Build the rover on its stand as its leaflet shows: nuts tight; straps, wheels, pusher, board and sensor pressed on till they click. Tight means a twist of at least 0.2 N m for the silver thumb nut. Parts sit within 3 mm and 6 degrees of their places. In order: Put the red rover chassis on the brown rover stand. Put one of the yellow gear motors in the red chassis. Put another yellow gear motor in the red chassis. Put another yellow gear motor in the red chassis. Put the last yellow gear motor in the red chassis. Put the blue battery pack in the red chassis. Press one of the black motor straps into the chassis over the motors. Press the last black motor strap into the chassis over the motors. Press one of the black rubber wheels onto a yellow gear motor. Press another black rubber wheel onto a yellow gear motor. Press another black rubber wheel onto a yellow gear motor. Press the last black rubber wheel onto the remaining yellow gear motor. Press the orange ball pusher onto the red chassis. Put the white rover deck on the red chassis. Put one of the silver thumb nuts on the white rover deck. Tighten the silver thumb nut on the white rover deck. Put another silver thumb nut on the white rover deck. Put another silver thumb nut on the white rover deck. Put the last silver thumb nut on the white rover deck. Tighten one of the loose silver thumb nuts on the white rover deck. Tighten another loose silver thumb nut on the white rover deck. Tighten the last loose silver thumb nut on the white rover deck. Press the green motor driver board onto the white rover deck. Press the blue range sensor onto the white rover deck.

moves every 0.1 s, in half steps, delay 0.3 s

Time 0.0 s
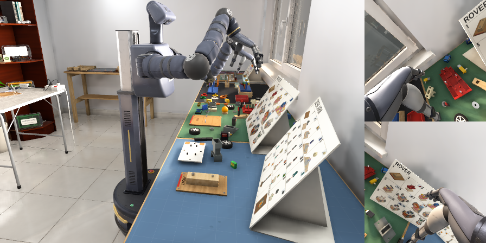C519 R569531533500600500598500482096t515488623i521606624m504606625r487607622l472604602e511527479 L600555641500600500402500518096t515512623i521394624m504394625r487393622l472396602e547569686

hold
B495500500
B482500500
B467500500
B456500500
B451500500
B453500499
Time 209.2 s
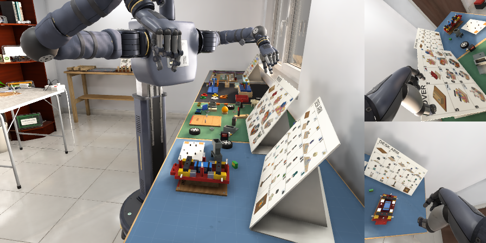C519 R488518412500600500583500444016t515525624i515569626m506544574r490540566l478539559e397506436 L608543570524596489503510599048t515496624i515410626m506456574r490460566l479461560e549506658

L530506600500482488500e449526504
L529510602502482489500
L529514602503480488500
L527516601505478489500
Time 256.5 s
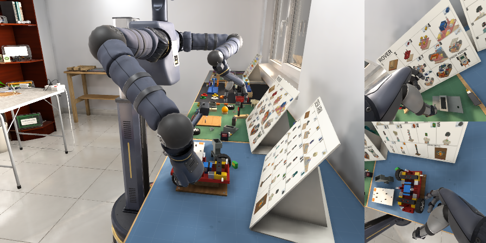C519 R497587405462550578569571488075t515493624i521600626m504566617r490540566l479539559e450506418 L562574539500600500400500509053t515500624i515407625m506456574r490460566l478461559e571510613

Rt500499500m500507500
Rm500504500
hold
R501490506498496499500t500513502i500493501m500493500 L502494508500504500500
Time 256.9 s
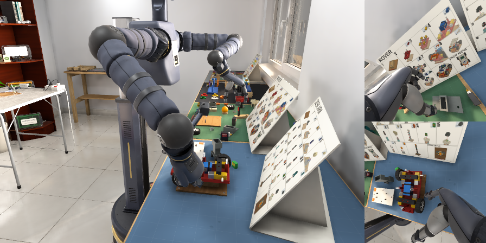C519 R497587405462550578569571488096t515488623i524604625m506604626r490540566l479539559e450506418 L562574539500600500400500509053t515500624i515407625m506456574r490460566l478461559e571510613

R503472514497488498500t500512502i500488501m500488500 L507484528500510500500
R506460525494478499500t500513501m500489500 L514480551500518500500
R510460534492470498500t500503500m500490500 L521486574500524500500
R514468539490466496500t500502500i500501499m500495500 L525492586500530500500e464478635
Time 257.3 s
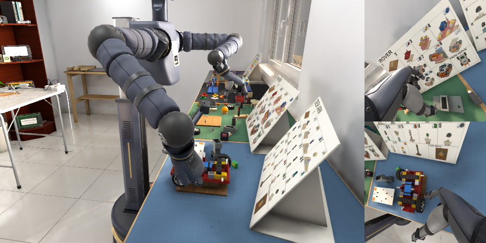C519 R497585406461550577570571490091t515494624i524599627m506602626r490540566l479539559e450505418 L562573540500600500401500511053t515500624i515407625m506456574r490460566l478461559e571510614

R516478535490464496500t500502500i500498500m500497500 L524494587499532502500e448476639
R517488534491464495500t500505500i500499500m500499500e498508499 L525492586500532500500
R520492533493464493500t500500499i500500499 L525494586500532500500
R521494531493462493500t500504500i500499500m500497500 L525494586500530500500
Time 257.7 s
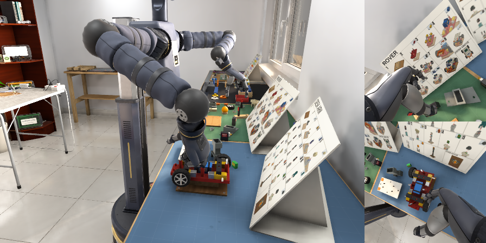C519 R499577413444557560573569503075t515502625i524592626m506591626r490540566l479539559e447502419 L568570559500600500406500533053t515500624i515407625m506456574r490460566l478461559e563504644

R521494531493464493500t500514500i500493500m500492499r500500498l500500498 L525492586500530500500
R522494532493464493500t499500500i500499500m500501500r500500501l500500501 L522494579500528500500
R521496534494464491500t500496500m500503500r500500501l500500501 L518496563500524500500
R521498531494464491500r500500501 L514498542500516500500
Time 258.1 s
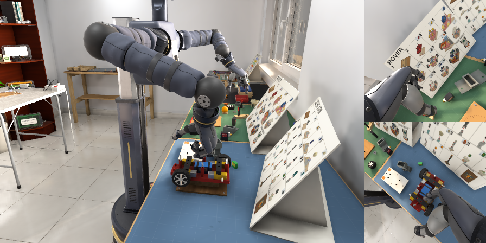C519 R503576419433563539573566520065t515508625i524589626m506587625r490540565l479539559e448504419 L573569578500600500416500554053t515500624i515407625m506456574r490460566l478461559e544503670

R520500529495464492500i500501500 L507498519500508500500
R521500531496464491500
R521500531496464491500
R519498530496464491500
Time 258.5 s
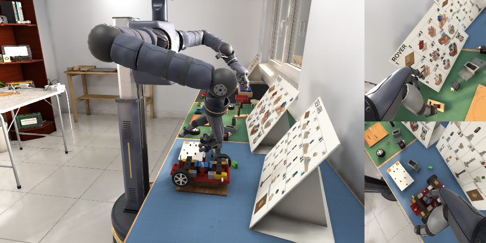C519 R507576425429569516569563536070t515504625i524590625m506590625r490540566l478539560e451506418 L576568587500600500424500564053t515500624i515407625m506456574r490460566l478461559e533504679

R518498532496464491500
R518498532497464489500
R519500530499464490500
R517498529499464490500
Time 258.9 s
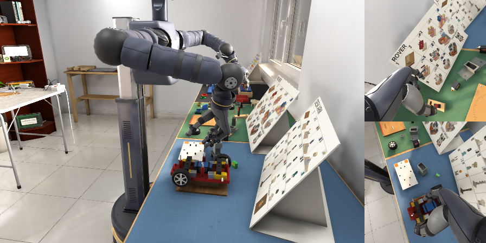C519 R511576431432573497562560551071t515504625i524590626m506590625r490540566l478539560e454507417 L576568587500600500424500565053t515500624i515407625m506456574r490460566l478461559e533504678

R516498531499464490500
R515500533500464488500
R513500532502464489500
R513498532502464489500
